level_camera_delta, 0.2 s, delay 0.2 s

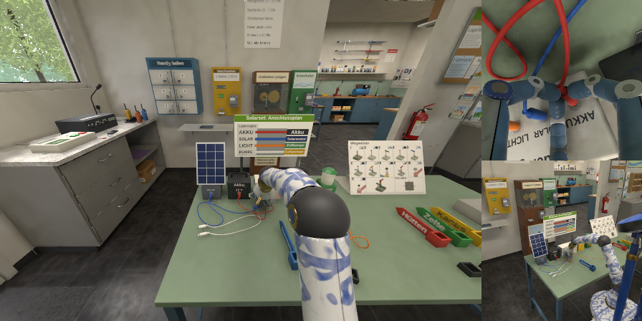R 104 534 645, -1 85 52, -54 -45 72, 7, tips 0 -10 131, 13 9 133, -9 -1 131. Base. Camera 1328, 0 45 90, 100 0 0

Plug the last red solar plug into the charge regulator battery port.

R500491502508500500493t500509494i484489488m513498490 B500500500
